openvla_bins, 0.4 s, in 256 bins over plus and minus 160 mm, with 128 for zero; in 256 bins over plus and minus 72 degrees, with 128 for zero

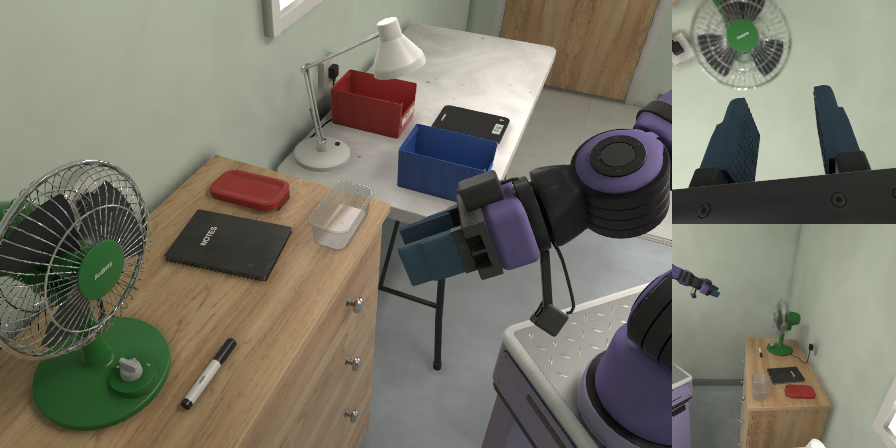R 78 27 572, -91 33 25, -13 34 -93, 42. Camera 1756, 0 -76 -65

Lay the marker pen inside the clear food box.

84 149 205 89 156 121 113
